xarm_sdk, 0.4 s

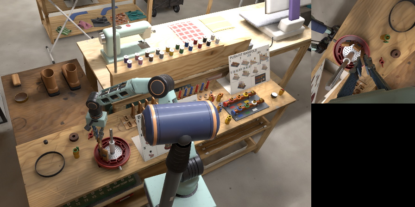R 441 312 185, 0 0 -100, 45 89 0, 11. Base. Camera -443 394 1378, 63 -28 -72, -33 -94 8
arm.set_servo_cartesian([441.0, 311.7, 185.0, -179.9, 0.0, 153.4])
arm.set_gripper_position(66)
base.move(0.0, 0.0, 0.0)

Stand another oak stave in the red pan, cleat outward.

arm.set_servo_cartesian([441.3, 310.3, 181.1, -180.5, -0.1, 153.4])
arm.set_gripper_position(0)
base.move(-0.1, 0.1, 0.0)
